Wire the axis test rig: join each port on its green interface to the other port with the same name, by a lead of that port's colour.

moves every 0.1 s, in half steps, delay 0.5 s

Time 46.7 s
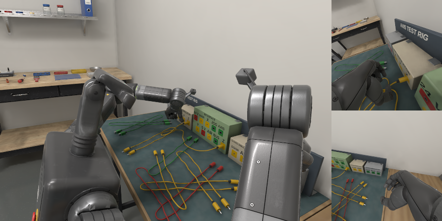C521 R558565353485588546595500531025t515527624i521566625m504567625r488568622l472569609e514574268 L522618526531593519552501415014t517473606i517433608m506456574r490460566l479461559e442572503

L433422446501520496500e425476505
L429406438502532494500e412474503
L430398433502540494500
L433394433502546491500
L434394434502550491500
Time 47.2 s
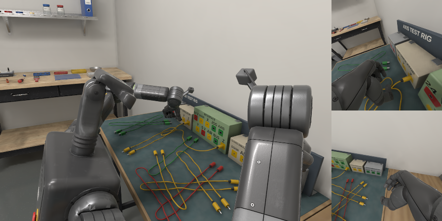C521 R558566353485588546595500531025t515527624i521566625m504567625r488568622l472569609e514574268 L517614523531593519552501414014t517473606i517433608m506456574r490460566l479461559e439571504

L436394436502548491500
L438398437500544493500
L446410443499536494500
L452422451499530494500e481504498
L464442465500520497500e499504502
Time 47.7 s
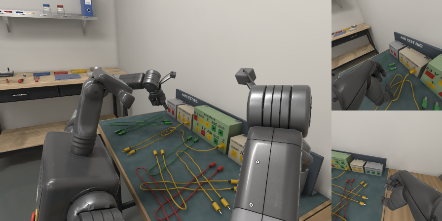C521 R558565353485588546595500531025t515527624i521566625m504567625r488568622l472569609e514574268 L501591507541591510524500403014t517473606i517433608m506456574r490460566l479461559e418567505

L474458475498512499500
L485476486
hold
hold
hold
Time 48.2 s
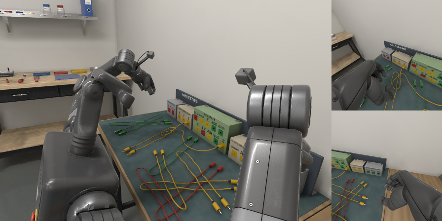C521 R558565353485588546595500531025t515527624i521566625m504567625r488568622l472569609e514574268 L488569493548588496492500400014t517473606i517433608m506456574r490460566l479461559e405567504

hold
L498498499
B500502500
B499508498
B498518496
B498528494
B497537492
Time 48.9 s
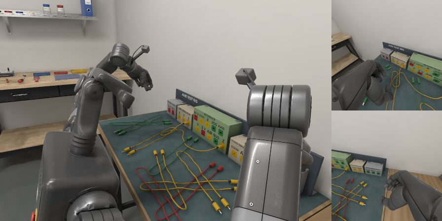C521 R558565353485588546595500531025t515527624i521566625m504567625r488568622l472569609e514574268 L486565491547588494489500401014t517473606i517433608m506456574r490460566l479461559e406567504

B496545490
B495553488
B495560487
B495564486
B495569485
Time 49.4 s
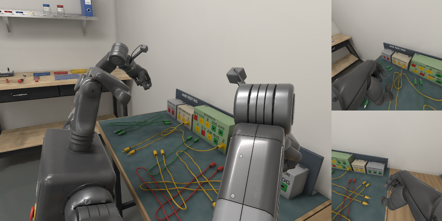C521 R555566356486587546595500530025t515527624i521566625m504567625r488568622l472569609e510573273 L484565494547588494488500401014t517473606i517433608m506456574r490460566l479461559e403567509

B495572485
B494573485
B494573484
B494573483
B494571484
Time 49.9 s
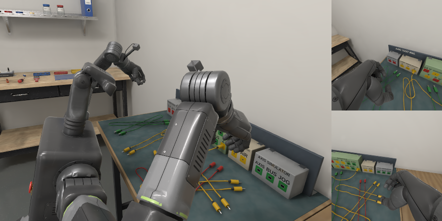C521 R539565374488588547597500526025t515527624i521566625m504567625r488568622l472569609e491573293 L474565516547588492484500401014t517473606i517433608m506456574r490460566l479461559e395567533

B494567486
B495562487
B496555488
B496548489
B497541491
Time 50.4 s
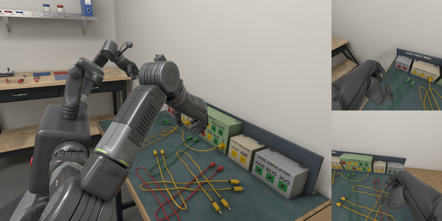C521 R518565402491588547598500520025t515527624i521566625m504567625r488568622l472569609e467574321 L462565547547588489477500403014t517473606i517433608m506456574r490460566l479461559e385567567

B497532493
B498522496
B499512497
hold
hold
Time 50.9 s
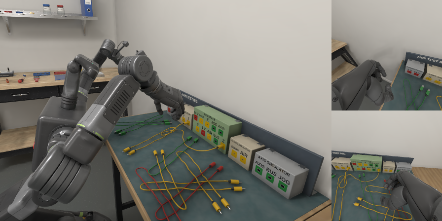C521 R504565424493588547599500516025t515527624i521566625m504567625r488568622l472569609e448574345 L454565571546588487473499404014t517473606i517433608m506456574r490460566l479461559e377567594

hold
hold
hold
hold
hold
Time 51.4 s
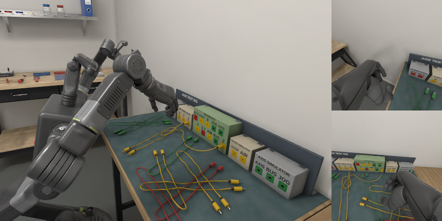C521 R500565429493588547599500514025t515527624i521566625m504567625r488568622l472569609e442574353 L452565577546588486472500404014t517473606i517433608m506456574r490460566l479461559e376567604

hold
hold
hold
R498496503504500501500
R498494506510500503500
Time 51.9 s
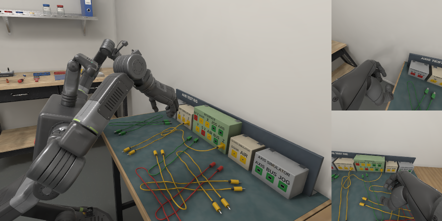C521 R500565429493588548599500514025t515527624i521566625m504567625r488568622l472569609e443574353 L452565577546588486472500404014t517473606i517433608m506456574r490460566l479461559e376567603

R497494510516502505500
R497492513521502506500e494506495
R497488518527502508500e490506493
R498482519533502510500e490510493
R497480520539504515500e493514492
R500476520545504517500e490518490
R500466520551504519500e491522488
